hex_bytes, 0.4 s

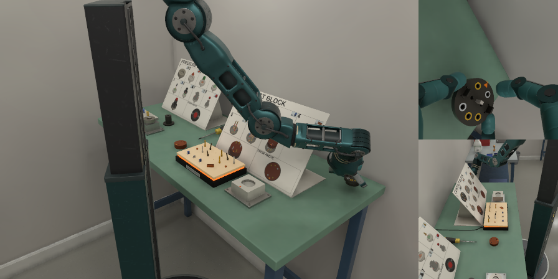R 493 586 952, 60 67 44, 79 -39 -48, 49, tips 0 -39 152, 17 10 147, -35 20 152. Base. Camera 650, 0 43 90, 100 1 0

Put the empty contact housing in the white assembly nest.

5C39416166076AAA48C4C800800800800800800800800800800800800
